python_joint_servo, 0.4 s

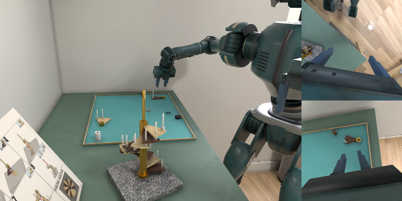R joints 103 130 -111 126 -130 97 112, 129 -597 120, -19 -43 -88, -91 42 0, 35. L joints 98 47 -75 117 -76 106 -107, 379 174 292, 0 0 -100, 0 100 0, 110. Torso joints 362. Base. Camera 936 307 504, -59 -72 -37, -78 62 2
right.servo_j([1.802, 2.272, -1.940, 2.203, -2.261, 1.692, 1.953])
right.gripper.move(0.035)
left.servo_j([1.703, 0.816, -1.304, 2.034, -1.321, 1.850, -1.875])
left.gripper.move(0.110)
torso.move(0.362)
base.move(0.000, 0.000, 0.000)

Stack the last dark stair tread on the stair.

right.servo_j([1.728, 2.246, -1.943, 2.112, -2.219, 1.708, 2.176])
left.servo_j([1.702, 0.816, -1.305, 2.035, -1.322, 1.849, -1.875])
